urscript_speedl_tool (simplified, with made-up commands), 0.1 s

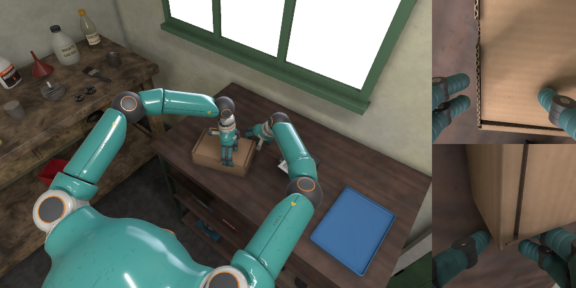R 128 868 779, -27 85 45, -88 -41 25, 26, tips 0 -22 145, 12 22 147, -12 21 147. L 32 830 662, 13 99 -8, 33 3 94, 63, tips 0 41 144, 12 -40 146, -12 -40 147. Base. Camera 1735, -3 75 66, 100 4 0

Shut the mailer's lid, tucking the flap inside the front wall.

right: speedl(in_tool([0.000, 0.000, 0.000, 0.00, 0.00, 0.00]), a=5)
right: rq_move(201)
right: set_thumb([0.000, 0.000, 0.000])
right: set_index([0.000, 0.000, 0.000])
right: set_middle([0.000, 0.000, 0.000])
left: speedl(in_tool([0.000, 0.000, 0.000, 0.00, 0.00, 0.00]), a=5)
left: rq_move(121)
left: set_thumb([0.000, 0.000, 0.000])
left: set_index([0.000, 0.000, 0.000])
left: set_middle([0.000, 0.000, 0.000])
set_base([0.000, 0.000, 0.00])
